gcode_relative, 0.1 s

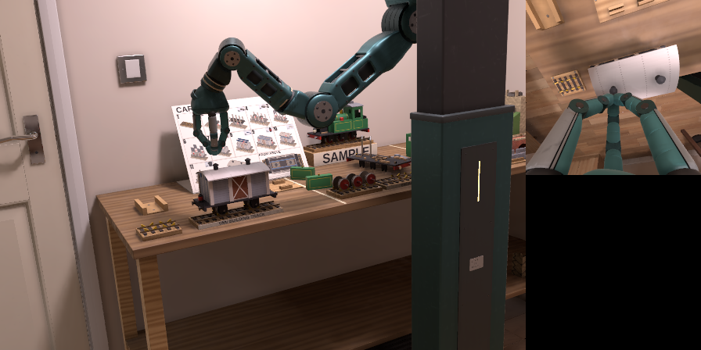R 181 537 191, 0 0 -100, -72 -70 0, 0, tips 0 -7 153, 6 3 153, -6 3 154. Base. Camera -1076 989 436, 88 -41 -24, -43 -90 -7

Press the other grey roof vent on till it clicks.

G91 G1 X0.0 Y0.0 Z1.2
M100 (thumb) 0.0 -9.5 2.1
M100 (index) 9.5 5.5 3.5
M100 (middle) -9.5 5.5 3.5
